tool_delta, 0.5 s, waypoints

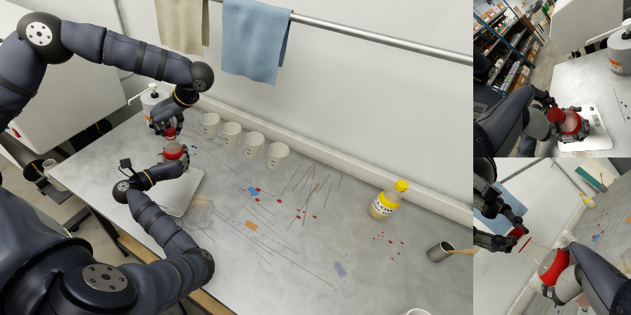R -175 621 612, 14 3 99, 99 -4 -14, 26, tips 16 18 122, 22 65 124, 4 54 124, -12 59 120, -27 73 108. L -182 514 578, 0 100 0, 100 0 -1, 26, tips 16 -26 124, 24 -68 126, 6 -66 125, -10 -43 56, -22 -42 51. Camera 781, 3 73 68, 100 -4 0

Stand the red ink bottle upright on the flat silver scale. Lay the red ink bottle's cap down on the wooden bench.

R500500500500500500485t502541487i499484496m500493496r500497499l500498501 L510470476500500529485t502479494i498512497m500508497r500500500l500500500
